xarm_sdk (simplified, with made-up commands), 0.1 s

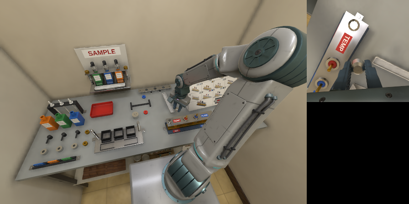R 416 -105 154, 0 0 -100, 81 58 0, 24. Base. Head -12 49. Camera 0 134 736, 65 -13 -75, -20 -98 0
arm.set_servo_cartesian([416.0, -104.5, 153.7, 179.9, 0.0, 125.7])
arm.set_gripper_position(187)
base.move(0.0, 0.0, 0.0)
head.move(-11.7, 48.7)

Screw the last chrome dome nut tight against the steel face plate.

arm.set_servo_cartesian([405.2, -166.6, 154.0, 180.0, 0.1, 134.5])
arm.set_gripper_position(0)
